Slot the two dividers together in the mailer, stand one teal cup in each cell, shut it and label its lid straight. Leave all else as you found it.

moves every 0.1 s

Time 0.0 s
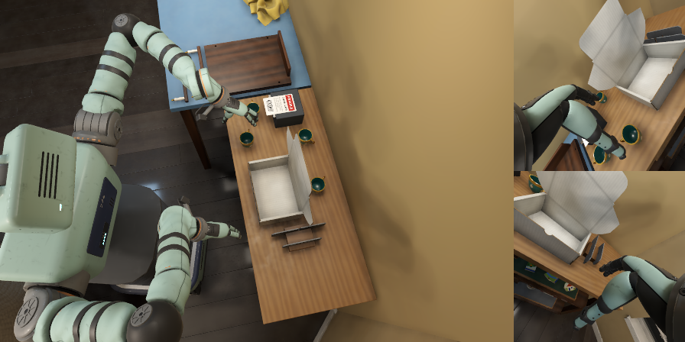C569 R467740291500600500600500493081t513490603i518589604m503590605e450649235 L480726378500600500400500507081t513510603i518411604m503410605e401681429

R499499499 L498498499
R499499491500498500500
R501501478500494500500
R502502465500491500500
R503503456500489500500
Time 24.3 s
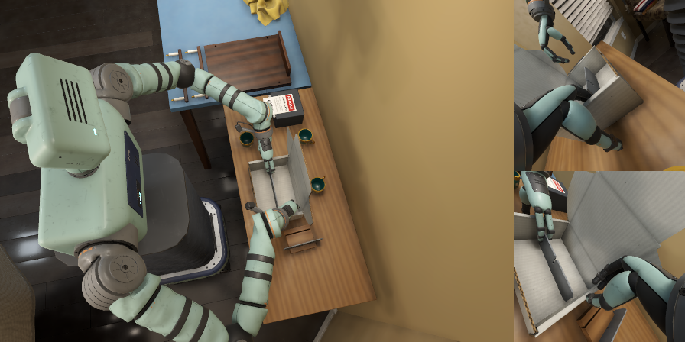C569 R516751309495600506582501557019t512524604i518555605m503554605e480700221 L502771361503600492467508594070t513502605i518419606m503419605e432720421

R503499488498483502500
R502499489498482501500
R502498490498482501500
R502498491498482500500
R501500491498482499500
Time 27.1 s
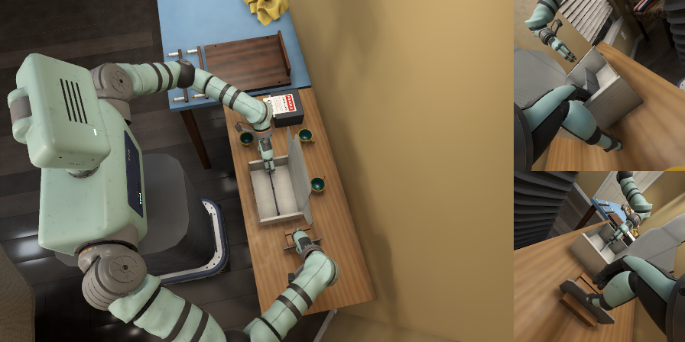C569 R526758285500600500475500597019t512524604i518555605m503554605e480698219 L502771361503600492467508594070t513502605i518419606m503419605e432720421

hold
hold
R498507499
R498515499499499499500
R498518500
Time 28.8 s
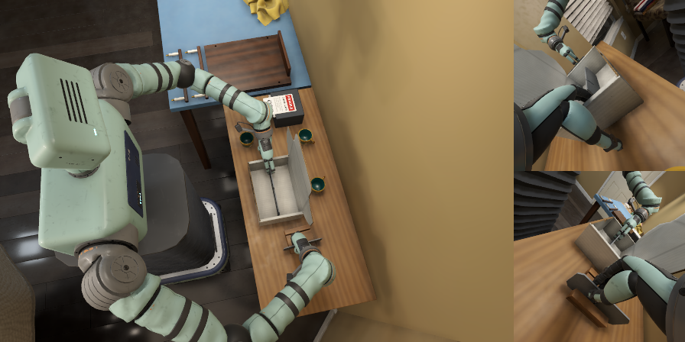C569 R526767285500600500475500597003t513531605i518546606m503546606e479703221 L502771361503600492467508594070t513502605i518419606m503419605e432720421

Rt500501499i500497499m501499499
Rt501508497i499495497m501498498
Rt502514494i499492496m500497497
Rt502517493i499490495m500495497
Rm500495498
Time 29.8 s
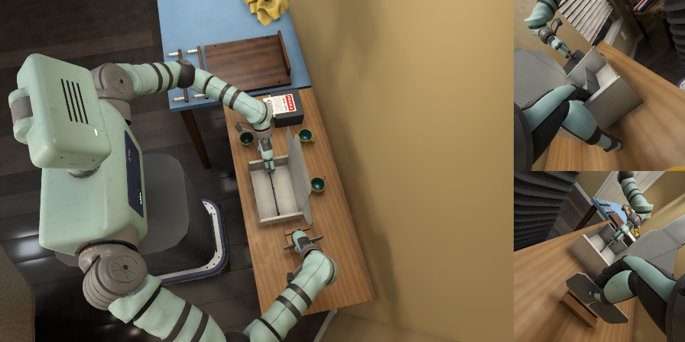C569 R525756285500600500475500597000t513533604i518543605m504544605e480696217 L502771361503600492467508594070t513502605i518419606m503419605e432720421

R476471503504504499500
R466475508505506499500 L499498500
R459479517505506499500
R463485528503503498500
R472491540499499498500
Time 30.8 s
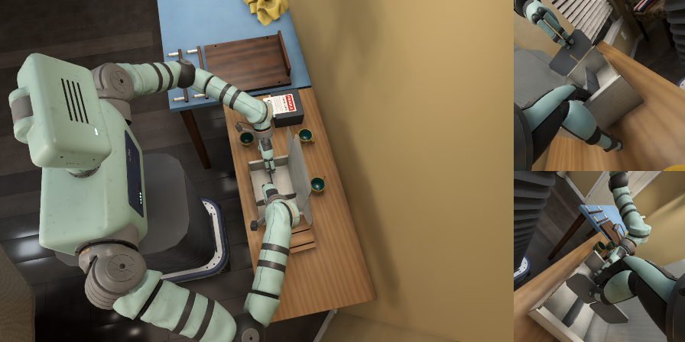C569 R504746322503600501480499598000t513533604i518543605m504544605e487696230 L503771361503600492467508594070t513502605i518419606m503419605e432720421

R499506536499502502500
R499504524499501501500
hold
hold
hold
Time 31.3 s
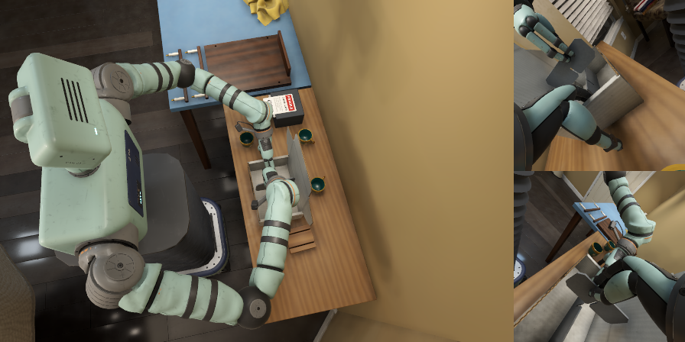C569 R504748333500600500481500598000t513533604i518543605m504544605e490697241 L502771362503600492467508594070t513502605i518419606m503419605e432720421

R500499499
hold
hold
R498504500503502499500
R497510500506503497500
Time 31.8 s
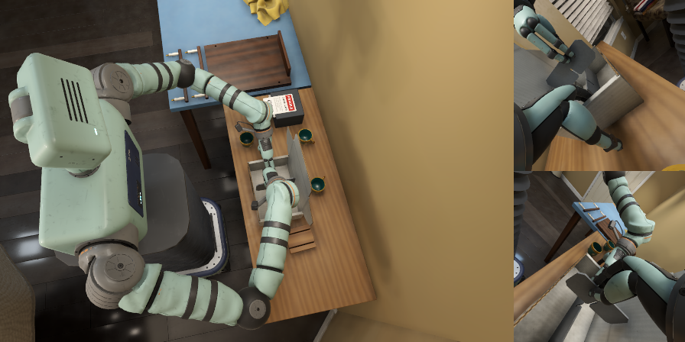C569 R504749333501600501482499598000t513533604i518543605m504544605e489699241 L502771362503600492467508594070t513502605i518419606m503419605e432720421

R497512499505502497500
R498511498
R499511499501501500500
R499511500
R499511500
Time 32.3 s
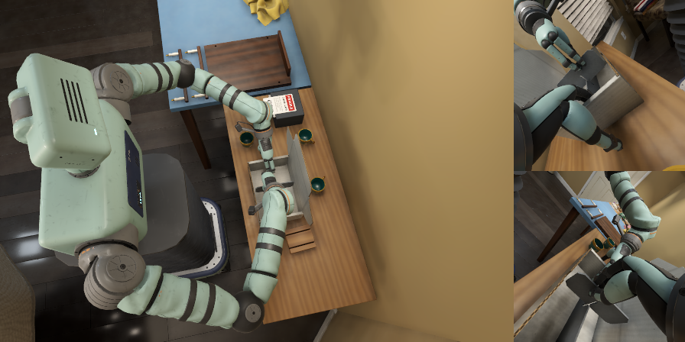C569 R503757333503600506485494599000t513533604i518543605m504544605e486704239 L502771362503600492467508594070t513502605i518419606m503419605e432720421

R499511500
R499511500
R499510499
R499506499
hold
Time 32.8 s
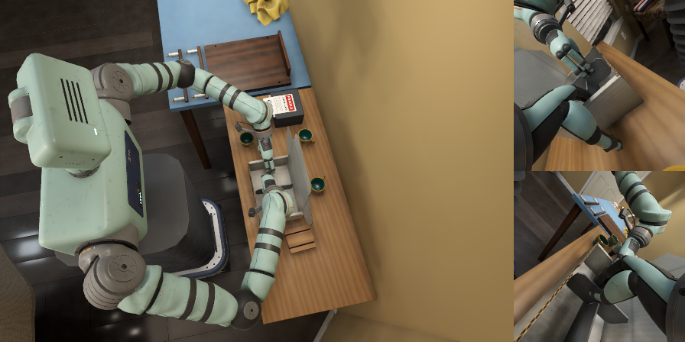C569 R503763333503600506485494599000t513533604i518543605m504544605e484708240 L502771361503600492467508594070t513502605i518419606m503419605e432720421

hold
hold
R499503500
R499508500500499499500
R499509499
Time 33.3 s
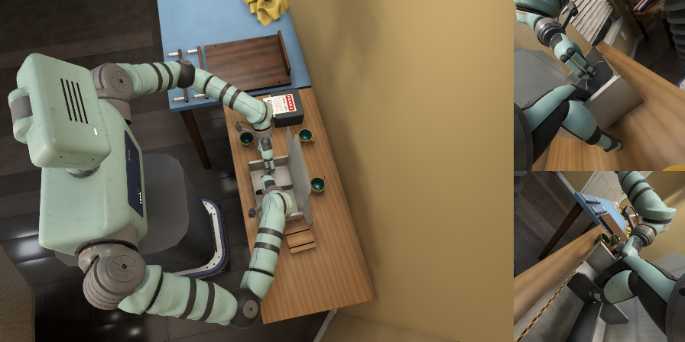C569 R503765333504600506484494599000t513533604i518543605m504544605e484709241 L502771362503600492467508594070t513502605i518419606m503419605e432720421

R499509499
R499505499
L499497500
L499490500
Ri499491496m500494496 L499481499
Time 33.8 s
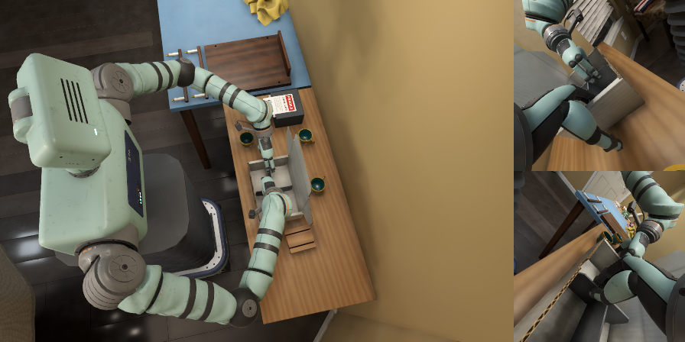C569 R503767333504600506484494599000t513533604i518543605m504544605e483710241 L502768362503600492467508594070t513502605i518419606m503419605e432720422

R499499500 L499477499
L499477499
L500478500
L500481499
L499488499
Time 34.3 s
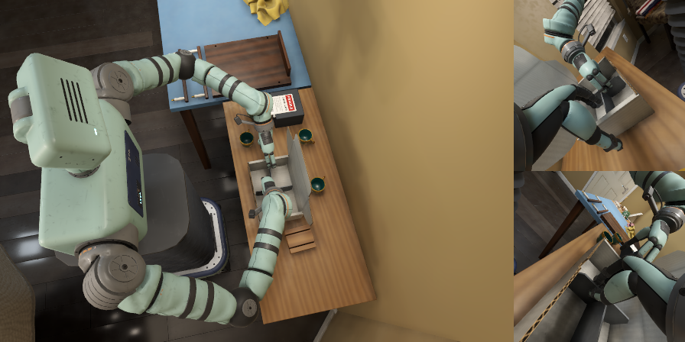C569 R503768333504600506484494599000t513533604i519543605m503544604e483710241 L503758361503600492467508594070t513502605i518419606m503419605e434714425

hold
hold
Rm501495498
Rt502511496i498493498m501496499 L498498502t500498500i500501500m500503500e497503499
R499498499t501504499i499498499m500499499 L491495511500500499500t500492500i500507500m500509500
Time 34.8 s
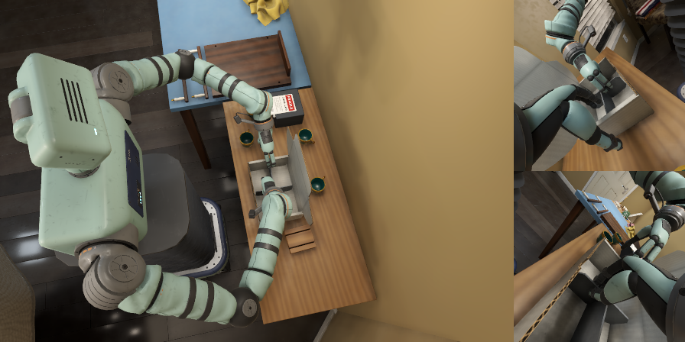C569 R503768333504600506484494599000t513533604i519544605m503544605e483710241 L502757362503600492467508594069t513502605i518420606m503420605e433714425

R499497499t500499500i500500499m500500499 L482493522t500489500i500511500m500512500
R499497500t500499500i501501499m499501499 L476498532502499501500t500489500i500510500m500512500
R499497500t500498500i501502500m500502500 L472504537503499502500t500490500i500510500m500512500
Rt500498500i500502500m500503500 L471508538504500502500t500490500i500511500m500512500
R499495499t500494500i500507500m500507500 L473510536504500502500t500490500i500512500m500512500
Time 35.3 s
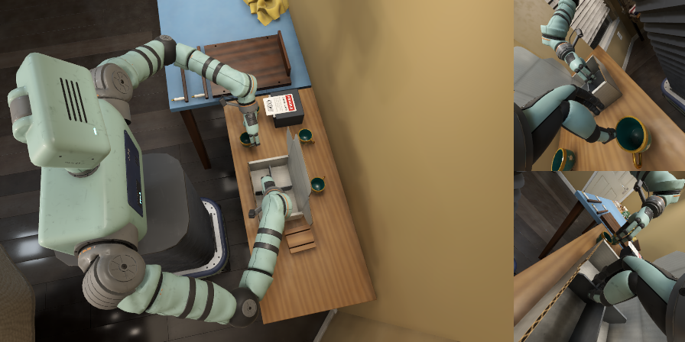C569 R503767333504600506484495599005t513530604i519546605m503547605e483710241 L488759382502600497466504594034t513485605i518437606m504440605e418710436

R499486499t500492500i500510500m500510500 L478509529503500502500t500491500i500512500m500505500
R500476499i499509500 L483507522503500501500t500491500i500507500m500505500
R500471496500501500500 L491503512t500496500i500505500m500503500
R501470491500504501500 Lt500499500m500501500
R504477479499509501500 L499499499t500495498i500504498m500502499
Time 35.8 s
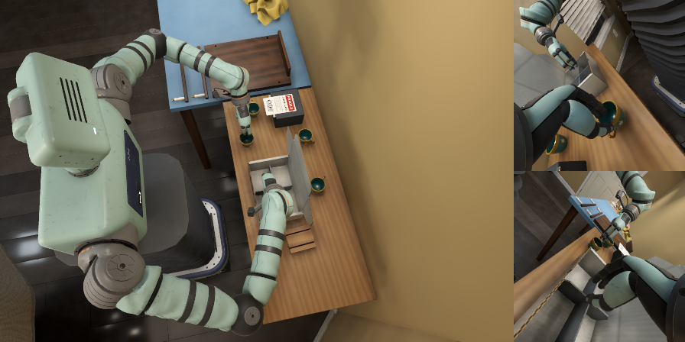C569 R504754330504600506489495599021t513523604i518556605m503556605e486703237 L483762390501600500466501594018t513477605i518447606m504446605e410707440

R506486468499513501500 Lt500497500i500500499m500501500
R507492461500516501500 Lt500498500i500499500
R508494458500518501500
R508495457499518502500
R507496457499518502500
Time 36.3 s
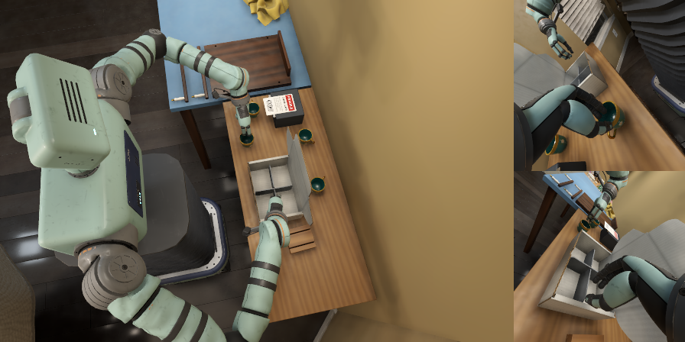C569 R508750308503600503521496598022t513522604i518556605m503556605e480697218 L483762390500600500466500594015t513474605i518447605m504447605e410707440

R508495458499519501500
R508495458499519501500
R508495458499518501500
R508495458499518502500
R509495458499518502500
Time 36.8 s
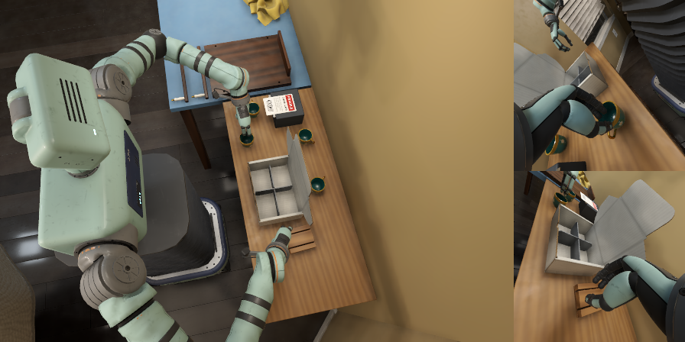C569 R512748285501600502554498584022t513522604i518556605m503556605e468690202 L483762390500600500466500594015t513474605i518447605m504447605e410707440

R508496459499518501500
R506496466499515500500
R504496476499510500500
R502498488499505501500
R500499497
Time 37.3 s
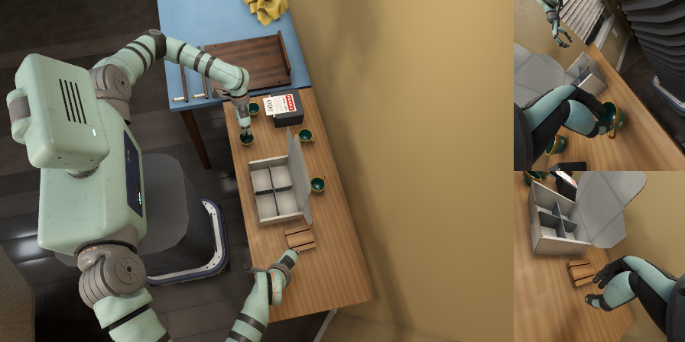C569 R515747271500600500570500571022t513522604i518556605m503556605e461684194 L483762390500600500466500594015t513474605i518447605m504447605e410707440

hold
hold
L500505500500503500500
L500512500500506500500
L500516500500505500500
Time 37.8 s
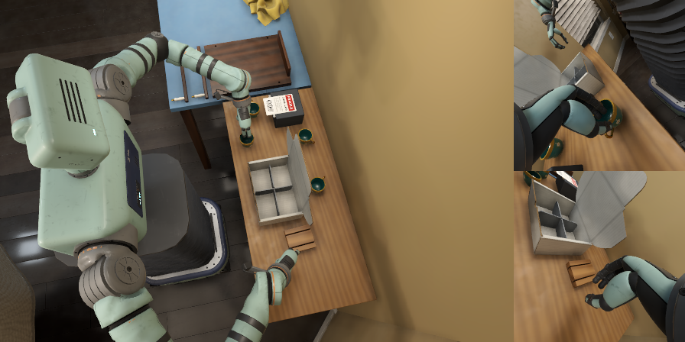C569 R515747271500600500570500571022t513522604i518556605m503556605e461684194 L483766390500600500471500596015t513474605i518447605m504447605e412709439

L500516500
L499510500
hold
hold
hold
Lt500495500i500505500m500505500
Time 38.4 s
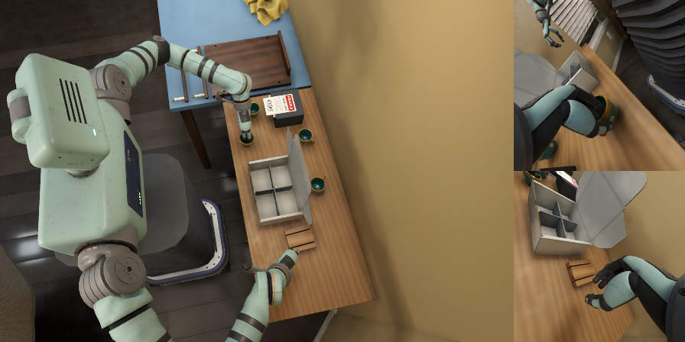C569 R515747271500600500570500571022t513522604i518556605m503556605e461684194 L483770390500600500472500596015t513474605i518447605m504447605e412711437

hold
Lt500495500i500506500m500505500
Lt500495500i500506500m500506500
Lt500495500i500506500m500505500
Li500506500m500506500
